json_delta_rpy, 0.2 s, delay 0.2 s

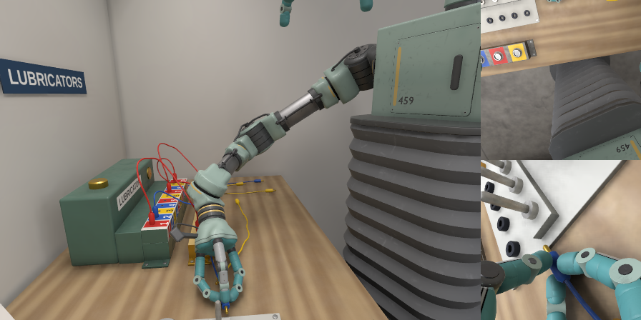R 549 -46 18, 14 76 -64, -11 -63 -77, 12, tips 0 -18 147, 11 -1 141, -13 2 144. L 382 -22 519, 0 0 -100, 0 -100 0, 142, tips 0 82 147, 71 -41 147, -71 -41 147. Base. Camera 689 376 384, -39 -89 -23, -91 40 -3

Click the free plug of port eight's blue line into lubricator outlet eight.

{"right": {"position": {"x": -0.2, "y": 0.1, "z": 4.2}, "grip": 0.00}}
